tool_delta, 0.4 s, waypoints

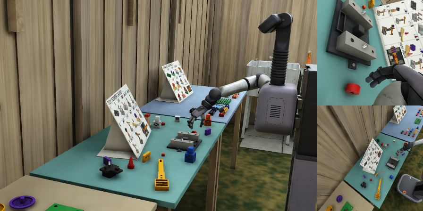R 228 597 1918, -7 98 18, -90 1 -43, 50, tips 13 8 104, 20 70 105, 5 71 105, -8 34 55. Base. Camera 651, 1 25 97, 100 -4 0

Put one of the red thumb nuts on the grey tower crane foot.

R503507501514477550499t500500500i501499500m500499500r500500500 B500500500
